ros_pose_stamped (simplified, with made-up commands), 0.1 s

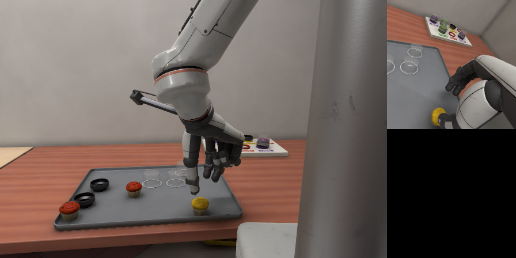R 374 238 886, 12 4 -99, 85 -53 8, 54, tips 21 29 177, 34 104 178, 9 104 178, -14 57 94, -30 55 84. Base. Camera -215 249 1143, 97 2 -22, 3 -100 0
pose: {position: {x: 0.3740, y: 0.2385, z: 0.8863}, orientation: {x: 0.872, y: 0.486, z: 0.062, w: 0.010}}
gripper: {position: 0.0537}
thumb: {thumb_x: 0.0209, thumb_y: 0.0289, thumb_z: 0.1767}
index: {index_x: 0.0336, index_y: 0.1037, index_z: 0.1782}
middle: {middle_x: 0.0091, middle_y: 0.1039, middle_z: 0.1779}
ring: {ring_x: -0.0139, ring_y: 0.0574, ring_z: 0.0939}
little: {little_x: -0.0301, little_y: 0.0552, little_z: 0.0844}
base: {forward: 0.0000, left: 0.0000, turn_left: 0.000}

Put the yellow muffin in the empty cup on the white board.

pose: {position: {x: 0.3574, y: 0.2457, z: 0.8757}, orientation: {x: 0.872, y: 0.487, z: 0.053, w: 0.004}}
gripper: {position: 0.0535}
thumb: {thumb_x: 0.0210, thumb_y: 0.0287, thumb_z: 0.1767}
little: {little_x: -0.0297, little_y: 0.0551, little_z: 0.0844}
base: {forward: 0.0000, left: 0.0001, turn_left: 0.000}
